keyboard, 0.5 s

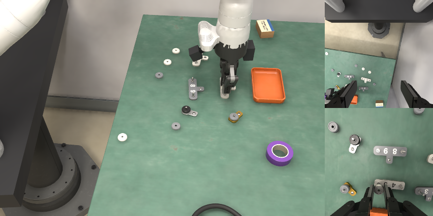R 141 680 699, 0 100 0, -3 0 100, 21. L -113 407 950, 0 100 0, -3 0 100, 85. Camera 730, -2 74 67, 100 3 0

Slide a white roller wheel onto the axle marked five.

R> f9 x10
